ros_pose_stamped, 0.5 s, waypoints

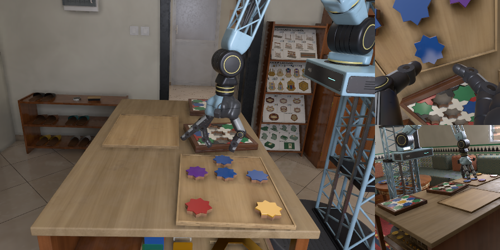R 566 263 68, 0 -1 -100, 94 -35 0, 58, tips 0 -42 176, 30 125 157, 0 39 178, -30 124 157. Base. Camera 680 1173 466, 0 -94 -34, -100 -2 4
pose: {position: {x: 0.5659, y: 0.2631, z: 0.0684}, orientation: {x: 0.822, y: 0.570, z: -0.003, w: 0.001}}
gripper: {position: 0.0581}
thumb: {thumb_x: 0.0000, thumb_y: -0.0421, thumb_z: 0.1759}
index: {index_x: 0.0303, index_y: 0.1247, index_z: 0.1570}
middle: {middle_x: 0.0000, middle_y: 0.0393, middle_z: 0.1783}
ring: {ring_x: -0.0303, ring_y: 0.1244, ring_z: 0.1569}
base: {forward: 0.0000, left: 0.0000, turn_left: 0.000}

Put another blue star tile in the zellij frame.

pose: {position: {x: 0.5578, y: 0.2895, z: 0.0507}, orientation: {x: 0.828, y: 0.561, z: -0.001, w: -0.002}}
gripper: {position: 0.0580}
index: {index_x: 0.0303, index_y: 0.1246, index_z: 0.1571}
middle: {middle_x: 0.0000, middle_y: 0.0392, middle_z: 0.1783}
ring: {ring_x: -0.0303, ring_y: 0.1247, ring_z: 0.1566}
